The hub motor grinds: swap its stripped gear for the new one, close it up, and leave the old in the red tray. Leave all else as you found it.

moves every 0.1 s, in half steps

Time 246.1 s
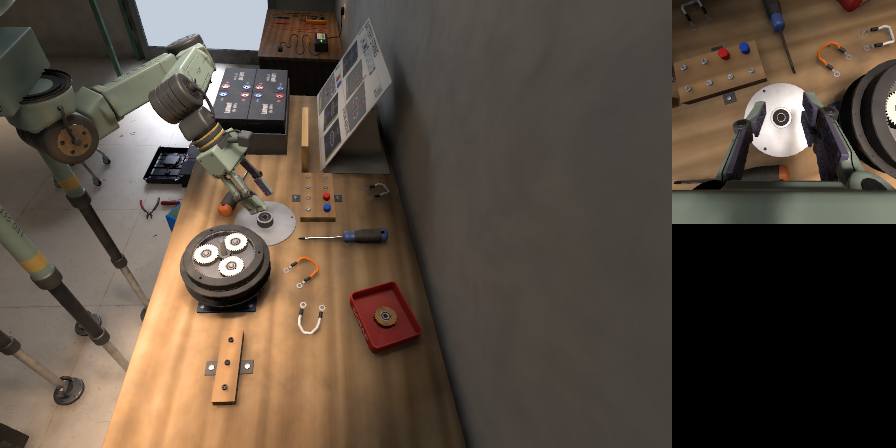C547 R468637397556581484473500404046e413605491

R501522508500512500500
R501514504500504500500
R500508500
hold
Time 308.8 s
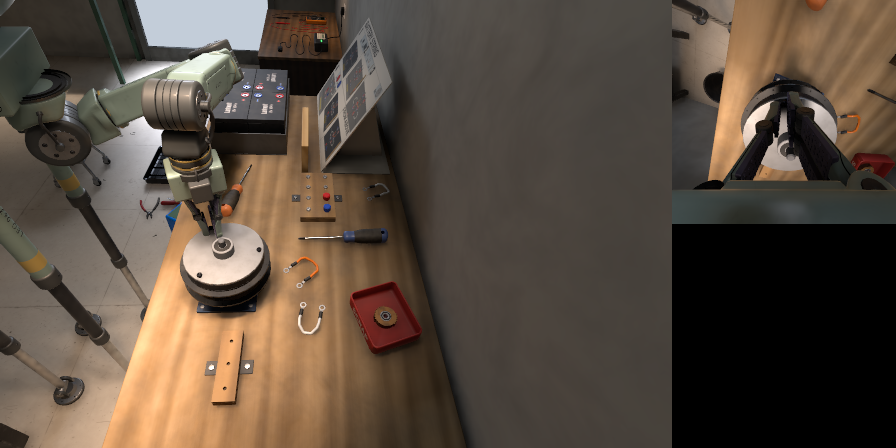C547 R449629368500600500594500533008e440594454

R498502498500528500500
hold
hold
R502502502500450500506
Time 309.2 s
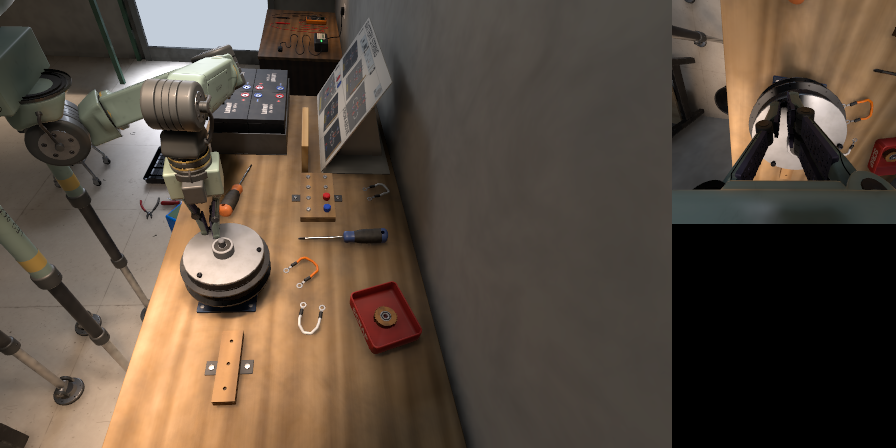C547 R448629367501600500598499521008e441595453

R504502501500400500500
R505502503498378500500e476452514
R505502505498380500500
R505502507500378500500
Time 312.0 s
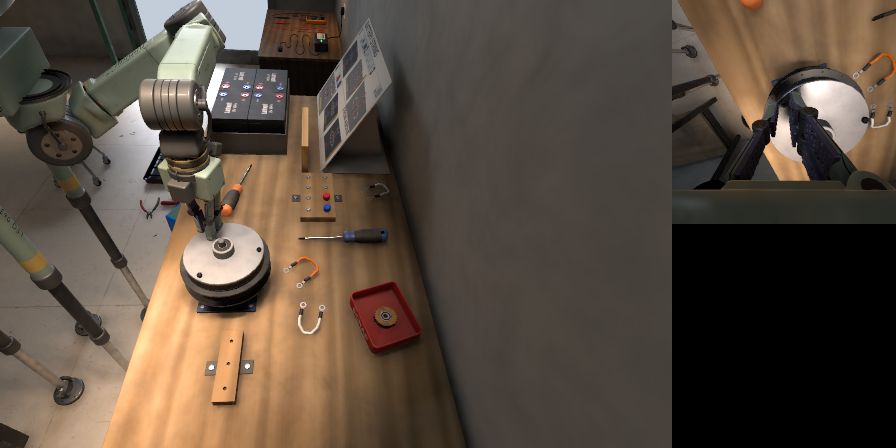C547 R447629368500600500597500475014e431576456

hold
R498502500500550500493
R494502503500600500500e525548502
R495502505500622500500
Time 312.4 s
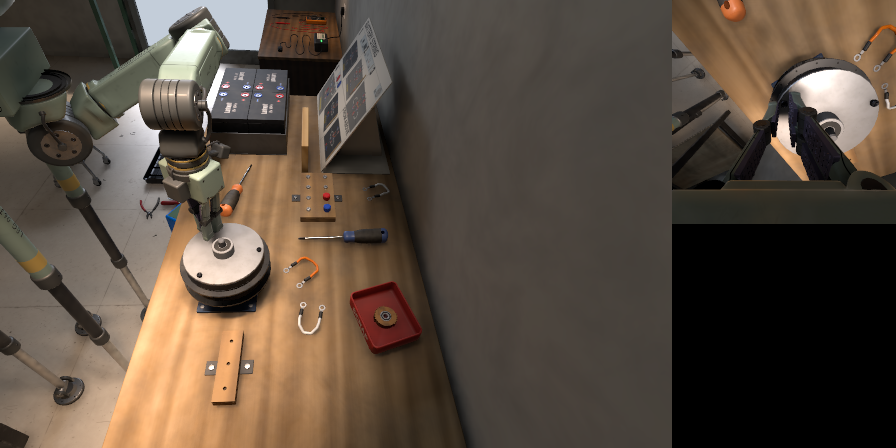C547 R447629368500600500583500443010e433581456

R495502505500624500500
R497502505500624500500
R499502506500620500497e509526503
R499500506500620500500e501506504
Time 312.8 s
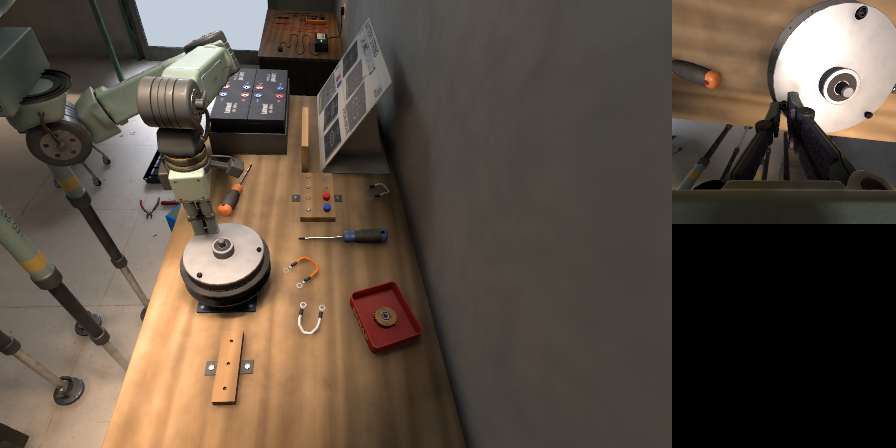C547 R446629369500600500507500400008e437589456

R501500506500622500500e499504504
R503500506500622500500e497498505
R505500503500620500500e500506502
R505500503500622500500e498498502
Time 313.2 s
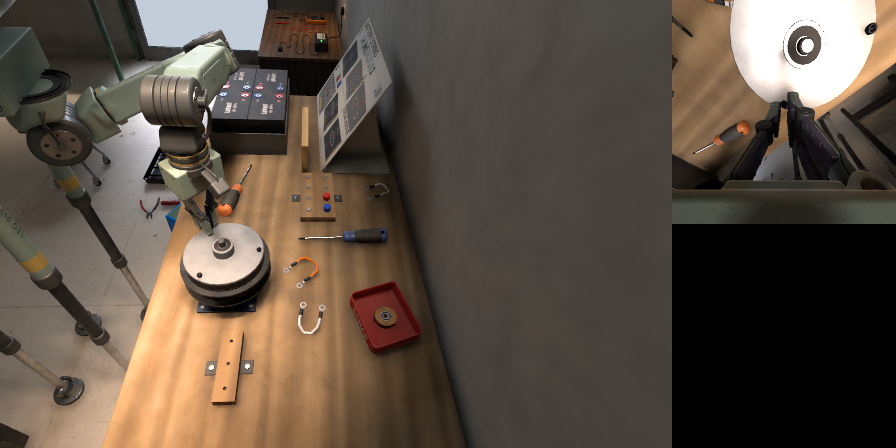C547 R447629370500600500427500432008e437590458

R506500501500622500500e500500500
R506500501500624500500e500500500
R506500499500620500500e500498498
R506500497500620500500e503502495
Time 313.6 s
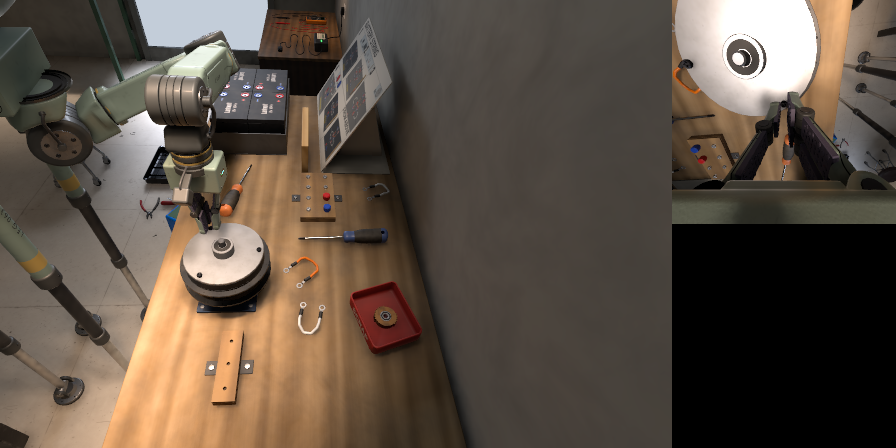C547 R448629371500600500401500515008e437590458

R505500495500622500500e501496496
R505500495500620500500e503500493
R503500493500620500500e501498496
R501500492500620500500e505506493
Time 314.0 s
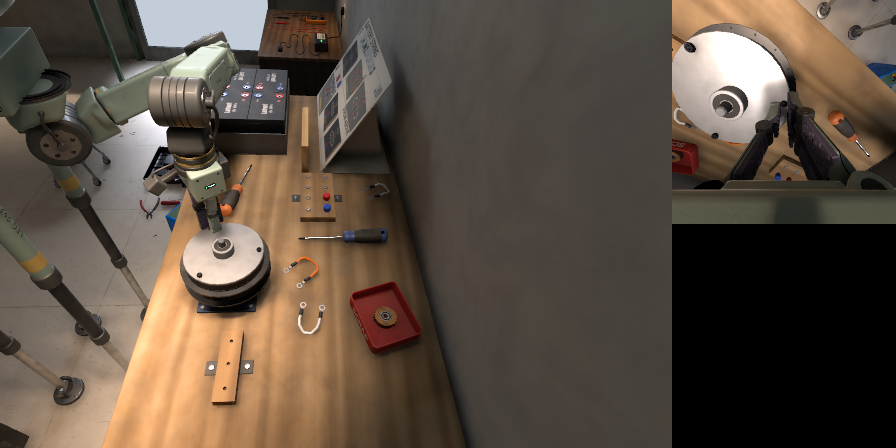C547 R449629370500600500450500587008e437590457

R501500492500620500500e503500493
R499500492500622500500e501498496
R497500492500622500500e503498493
R495500493500622500500e503502495
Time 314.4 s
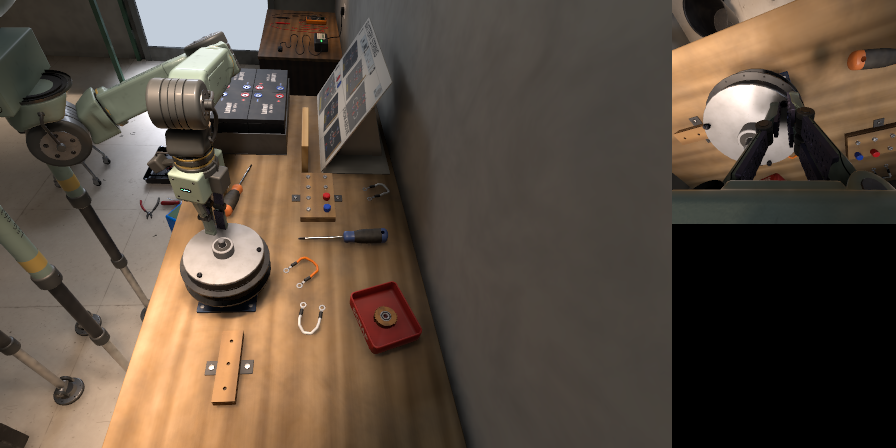C547 R450629368501600500535500594008e438590455

R495500493500622500500e503502495
R493500495500622502500e511520492
R493500497500614502500
R496500499500570500500
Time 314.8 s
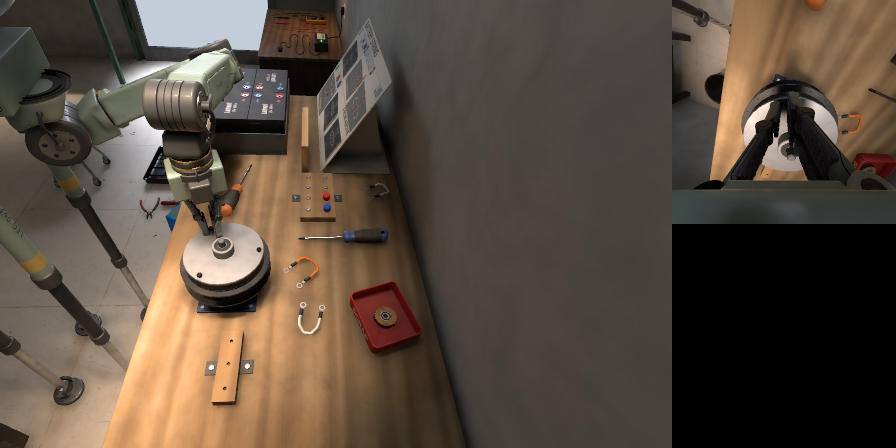C547 R449629368500600500595500532008e440594454

hold
R498500498500504500500
hold
R500500500500492500506
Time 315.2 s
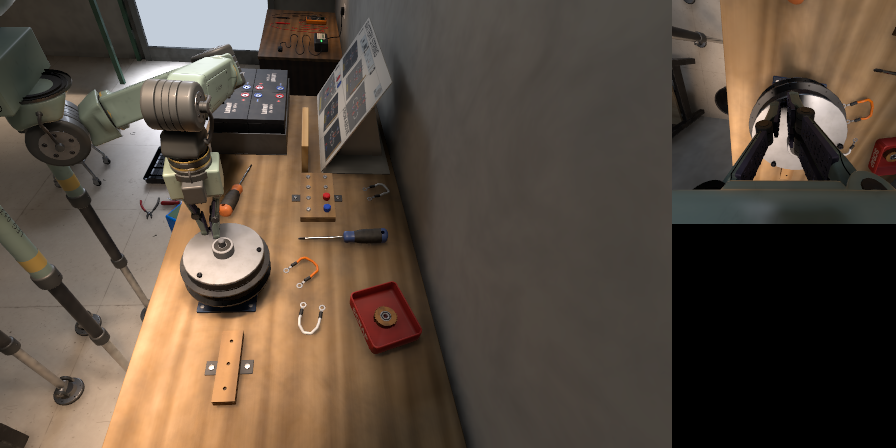C547 R448629367501600500598499521008e440595453

R502500500498450500500
R504502501498406502500
R505502505500384500500
R505502505500380500500e474448513
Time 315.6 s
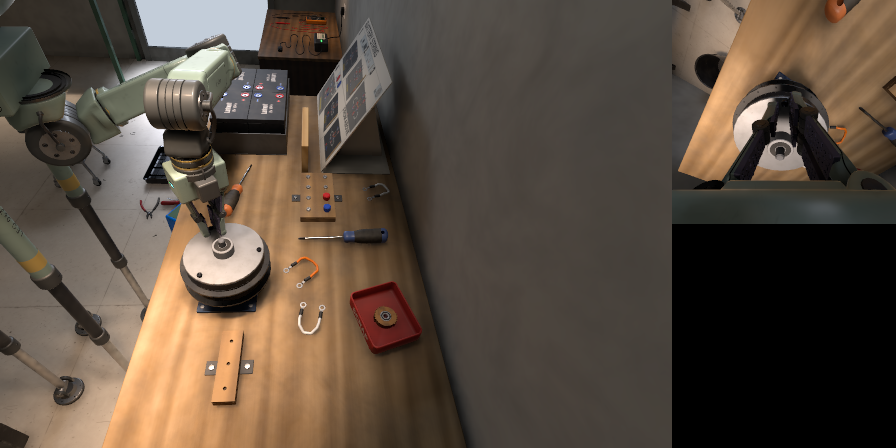C547 R449629368500600500571500571014e438589455

R503502506500380500500
R503502506500380500500e481470509
R503502506500380500500e489486508
R501502508498378500500e497502507
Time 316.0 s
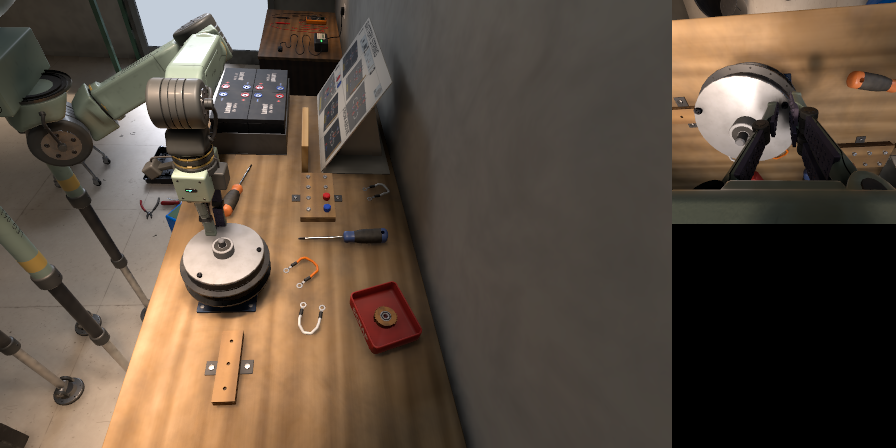C547 R449629369500600500490500599014e434582457

R499502506500382500500e495498509
R497502505500382500500e497500507
R497502505500382500500e497500505
R495502505500380500500e495496505
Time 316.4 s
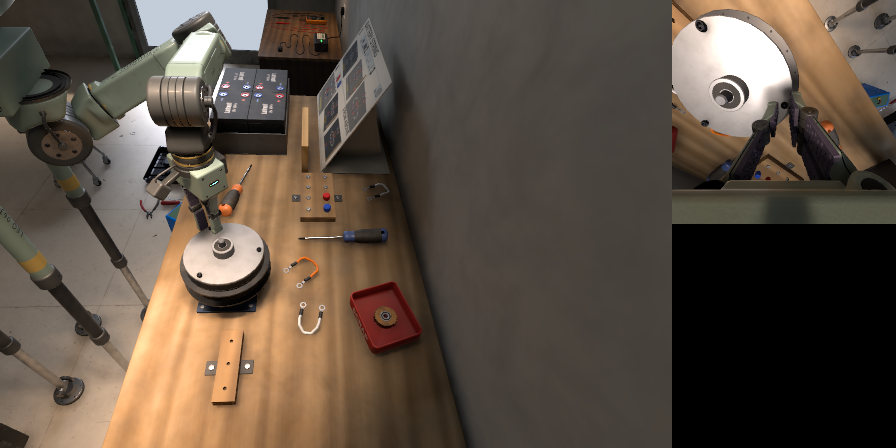C547 R449629370500600500417500556014e433582458

R494502503500378500500e498500502
R494502501500380500500e500502502
R494502499500380500500e500500500
R493502497500380500500e502500498
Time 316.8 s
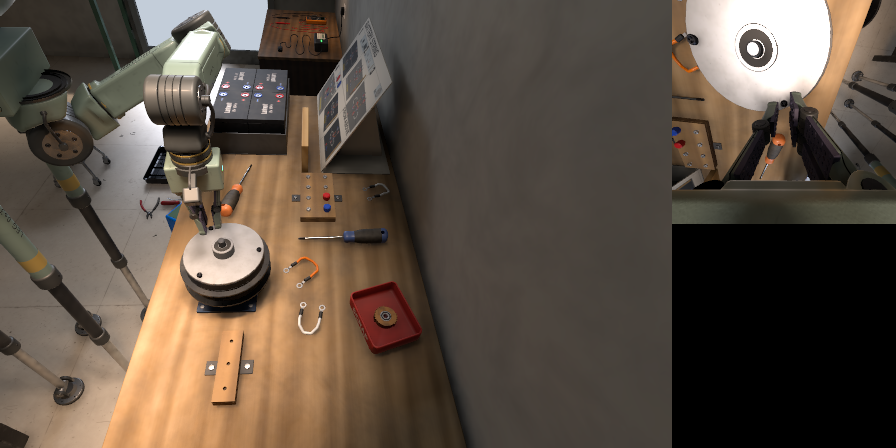C547 R448629371500600500404500471014e432581459

R495502495500380500500e502500498
R497502494500382500500e503502495
R497502494500382500500e505506495
R499502494500382500500e501496496
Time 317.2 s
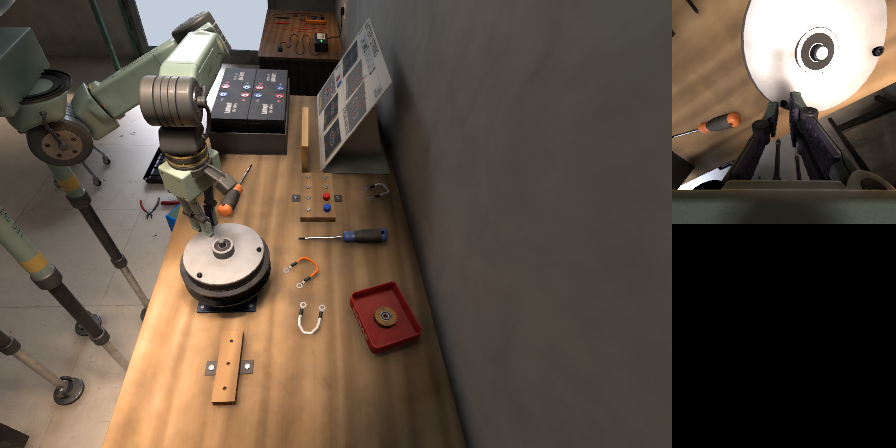C547 R446629370500600500462500407014e433582458

R501502494500380500500e503500495
R501502494500378500500e505506495
R503502493500380500500e501498494
R503502493500380500500e503500493
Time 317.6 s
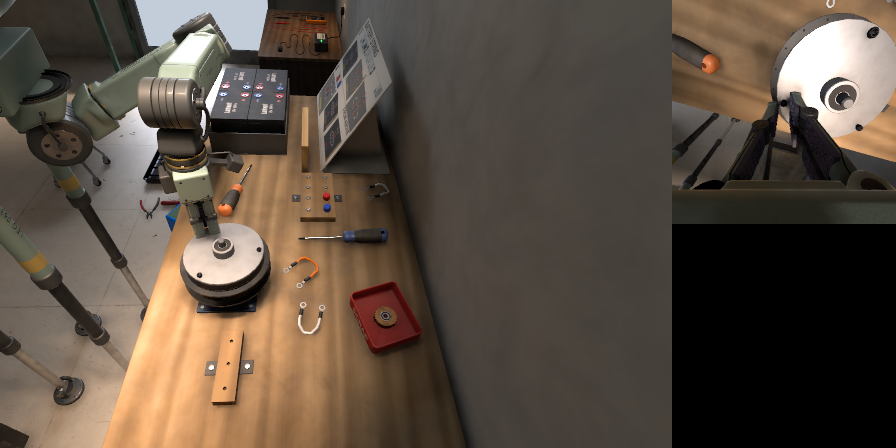C547 R447629368500600500547500412014e433581457

R505502495500380500500e497490496
R506502497500388500500
R504502499500428500500
hold
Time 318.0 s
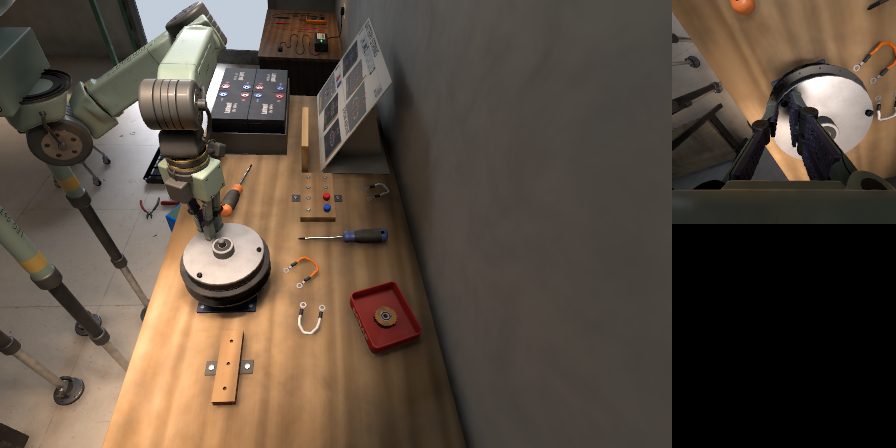C547 R447629368501600500594499467014e431577456

R500502500500496500500
hold
hold
R498502500500550500493
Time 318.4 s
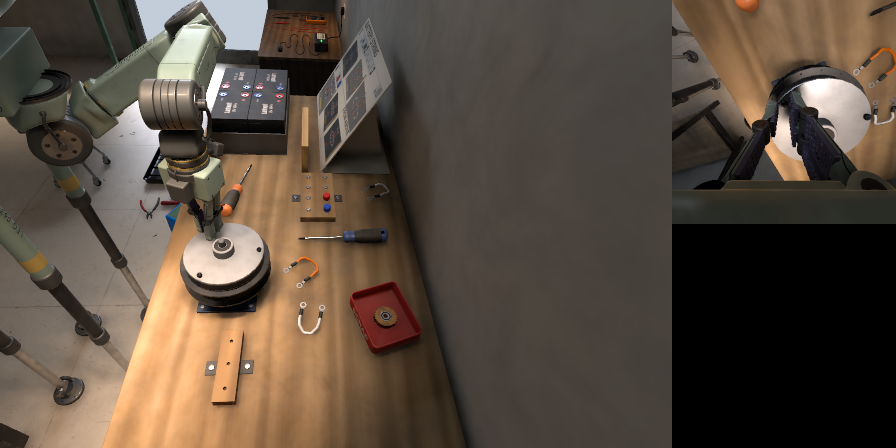C547 R447629368500600500595500469014e431576456

R496502503500598500500e527550501
R495502505500618500500
R495500505500618500500
R497500505500618500500
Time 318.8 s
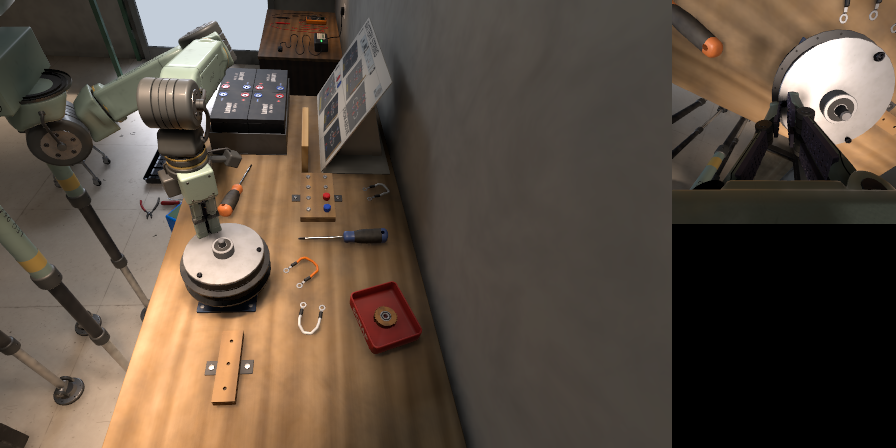C547 R447629368500600500547500412008e436586457

R499500506500620500497e508524501
R499500506500616500500e499504504
R501500506500616500500e499504504
R503500506500620500500e496496503
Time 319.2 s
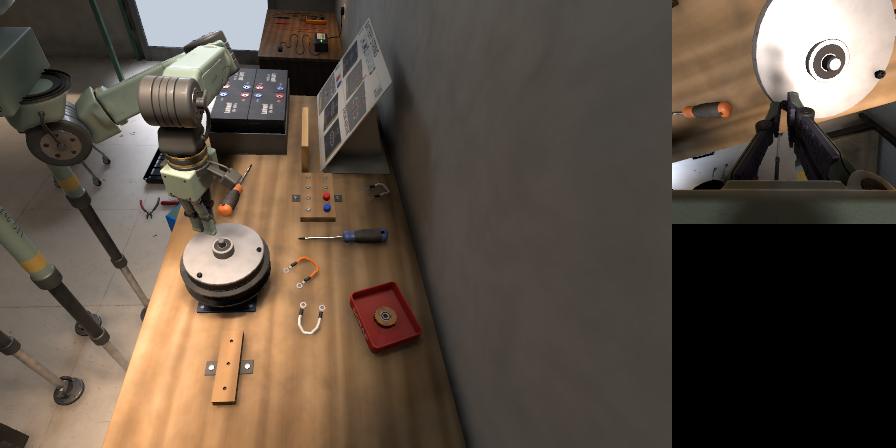C547 R447629370500600500462500408008e437590457

R505500503500616500500e500504502
R505500503500616500500e498498502
R506500501500616500500e498498502
R506500501500618500500e498496500
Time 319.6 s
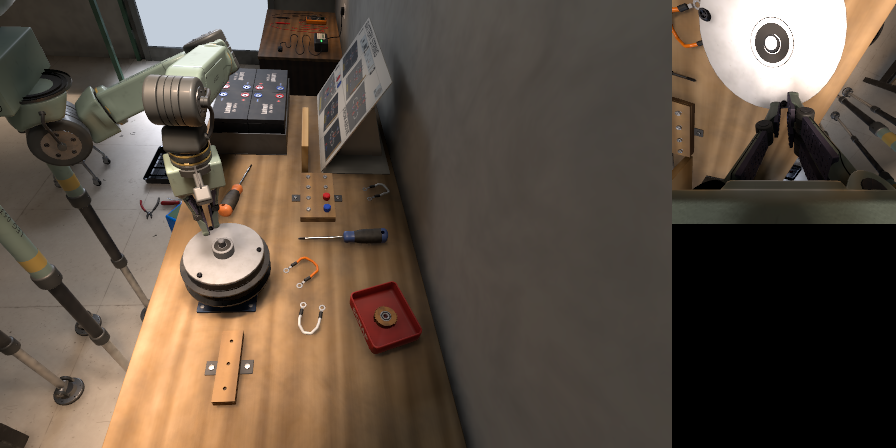C547 R448629371500600500405500469008e437589458

R506500499500616500500e498496500
R506500497500616500500e502502498
R506500497500620500500e504504497
R505500495500620500500e505506495
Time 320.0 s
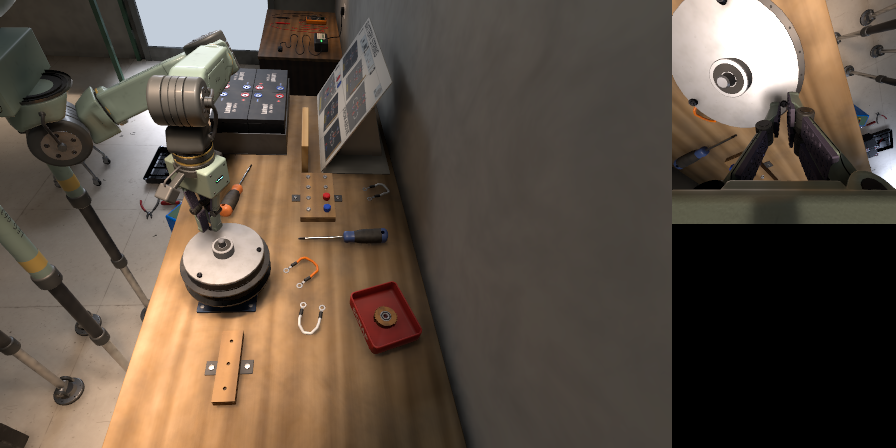C547 R449629370500600500415500552008e437590457

R503500493500618500500e501496496
R503500493500618500500e505504493
R501500492500616500500e501498496
R499500492500618500500e503500493
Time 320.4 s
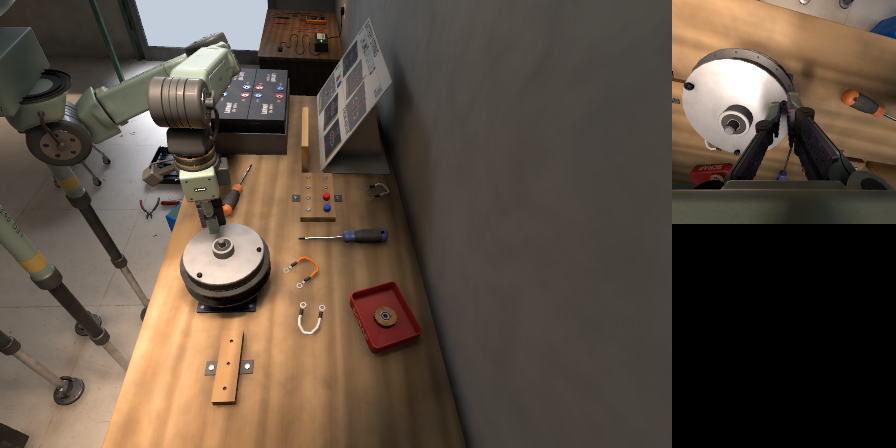C547 R450629369500600500485500599008e437590456

R499500492500618500500e501496496
R499500492500618500500e505506495
R497500492500620500500e502500498
R495500495500620500504e507514495
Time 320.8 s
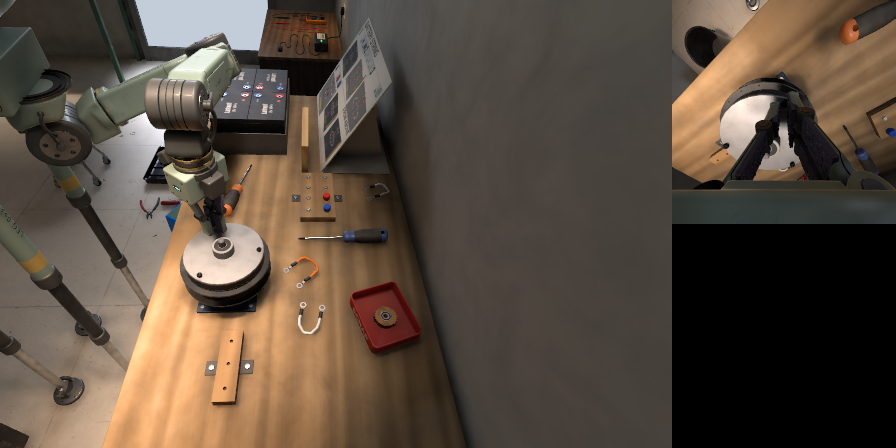C547 R449629368500600500566500576008e438590455

R495500495500610500500
R497500496500568500500
R498500498498526502500
hold
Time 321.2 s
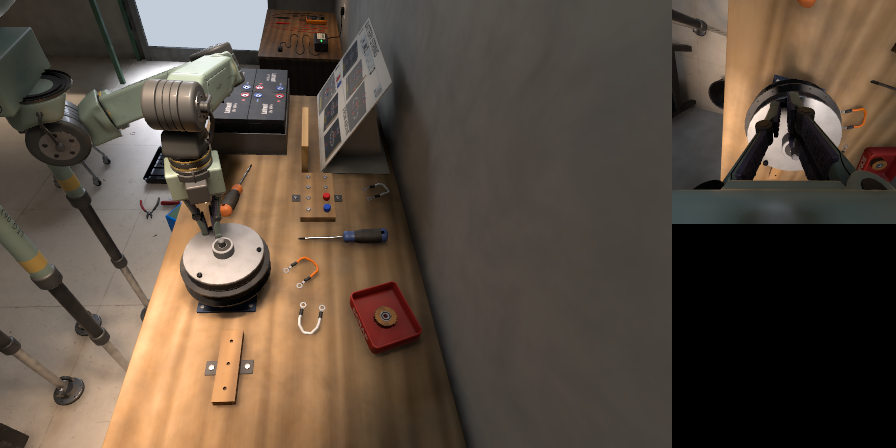C547 R449629368500600500595500532008e440594454

hold
hold
hold
R498500498500500500510
R498500498500500500507
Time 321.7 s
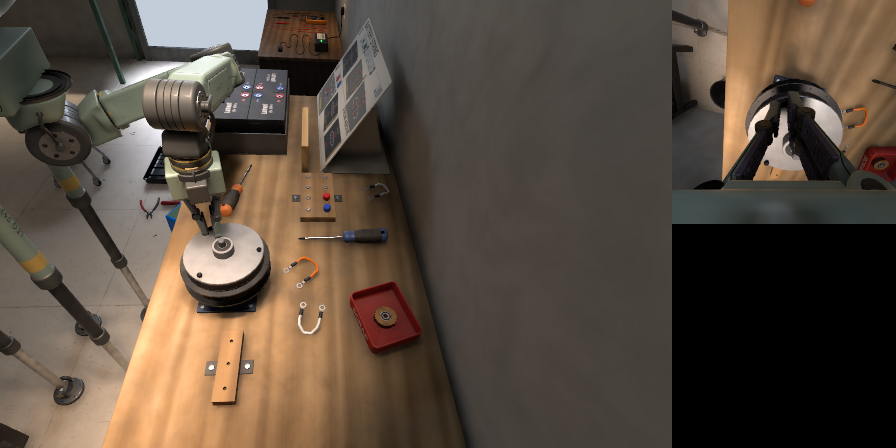C547 R448629367500600500595500531011e440594454

hold
hold
R502496502500484500500
R504486501500458500500
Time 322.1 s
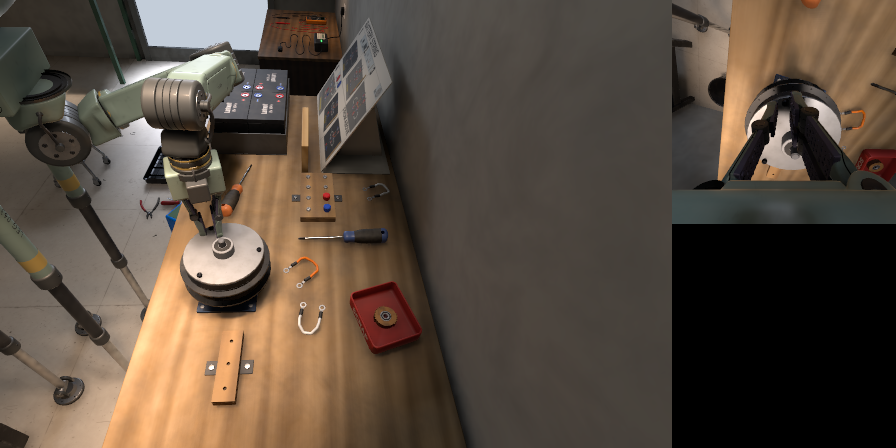C547 R448629367500600500592500540015e440594454

R507480505500430500500e483458507
R512478508500406500500e475448510
R518484511500394500500e473450511
R525492514500388500500
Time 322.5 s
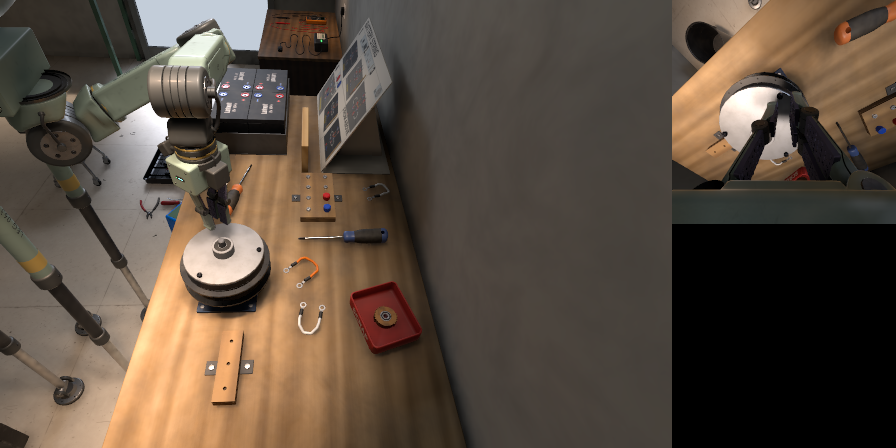C547 R452625369500600500545500589015e435584456

R527498514500388500500
R527500514500386500500e489486508
R524500510498390500500e495496505
R524500508500388498500e501504504
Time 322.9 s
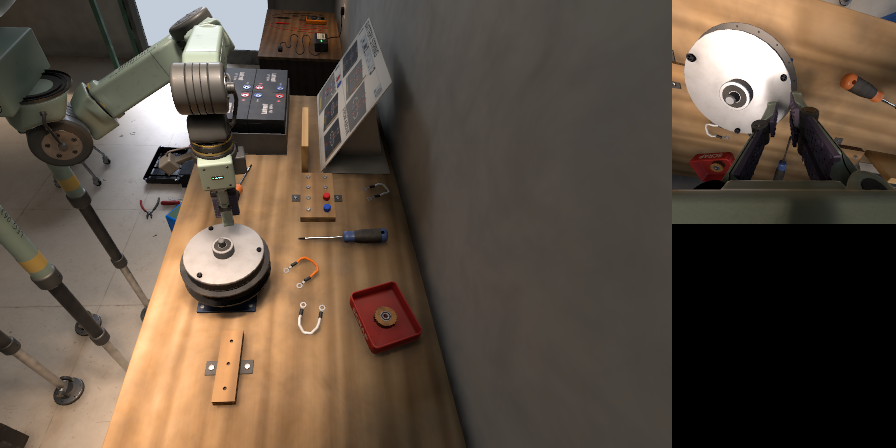C547 R457625372500600500464500593015e432579457

R521498506500388500500e504506499
R519500503500390500500e504506499
R518502501500388500500e502500498
R516500497500388500500e503500495
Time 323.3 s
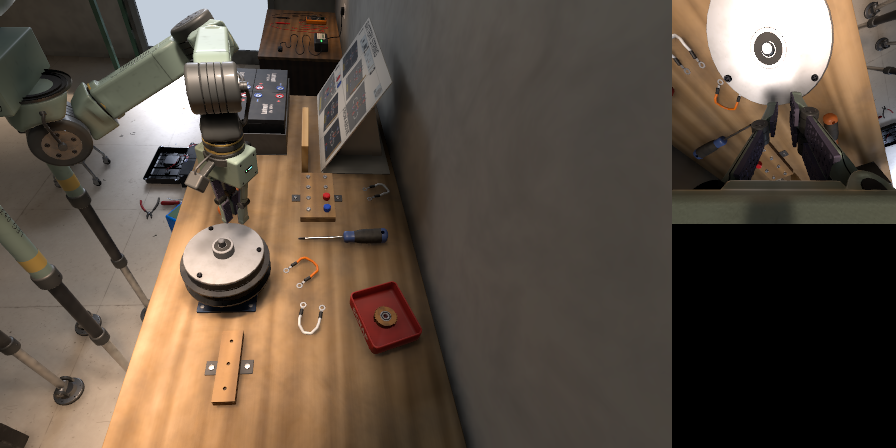C547 R461625372500600500407500536015e433580457

R515500495500388500500e503498491
R515500493500388500500e504500489
R514500489500388498500e506498487
R514500485500388498500e507498484
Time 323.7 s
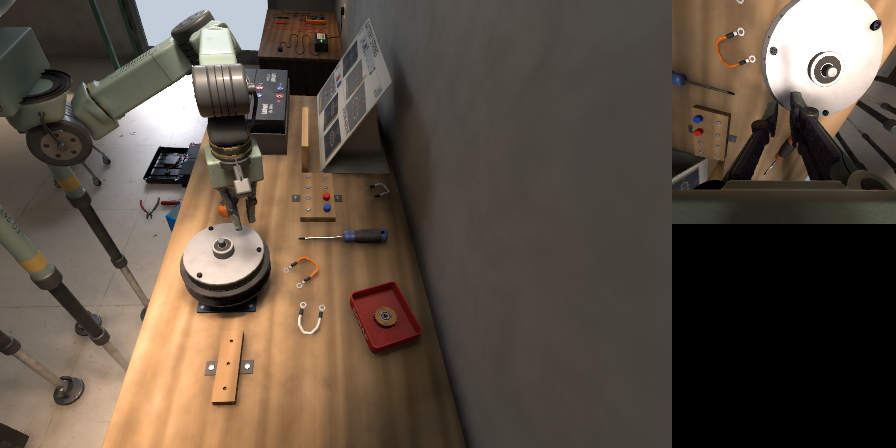C547 R465625370500600500411500455015e434580455

R513500483500390500500e507498482
R513500481500390500500e509500480
R513500479500388500500e510500478
R512500478500386500500e510500476
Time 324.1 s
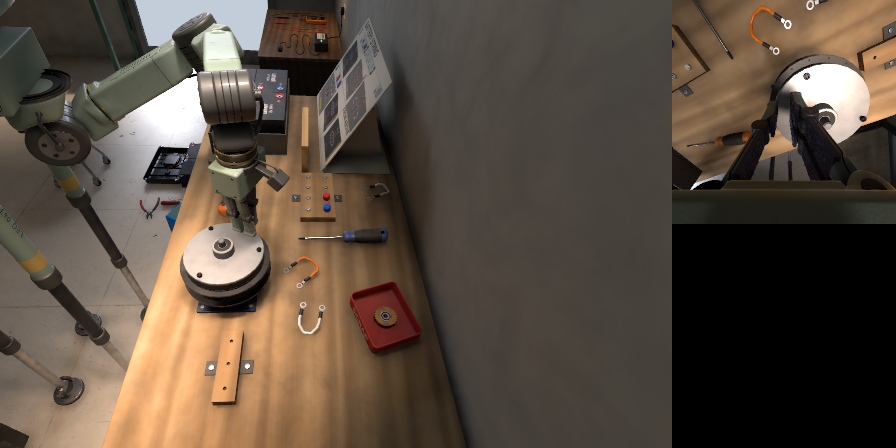C547 R467625366500600500472500404015e436580450

R514500475500386500500e510500474
R514500473500388500500e512504474
R513500471500388498500e507496472
R513502471500390498500e511502470
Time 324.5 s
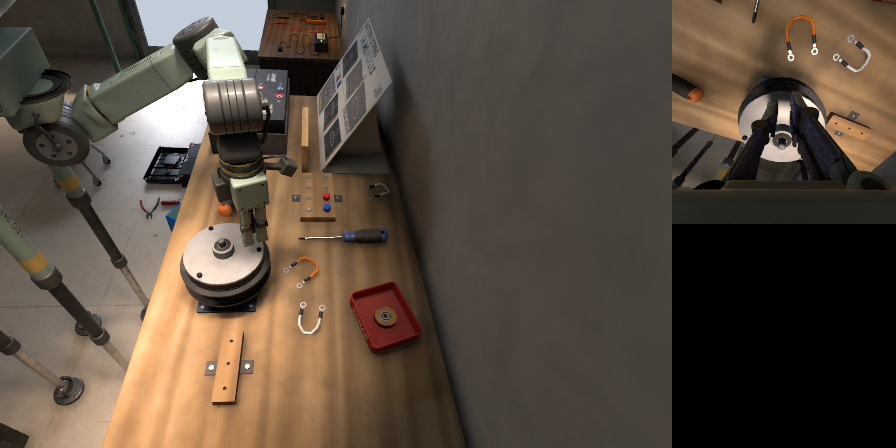C547 R470625360500600500552500415015e438579444

R513504469500388500500e507498470
R513510471498388500500e512506474
R508514478500402500500e509510482
R505516491500428500500e505506493
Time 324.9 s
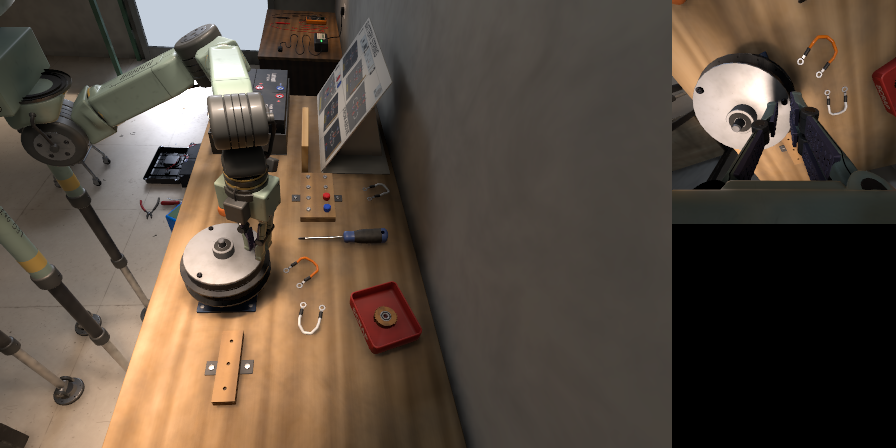C547 R472627355500600500596500473015e440581438

R504514499500450500500
R502510500500468498500
R500508500500482500500
R500504500500492500500
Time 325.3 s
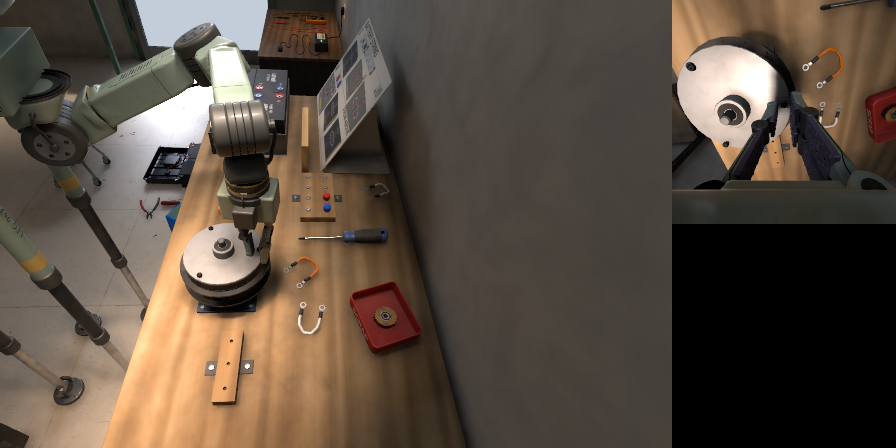C547 R473629355500600500600500494015e440580438

hold
hold
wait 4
R500500500500500500492
R500500500500508500500
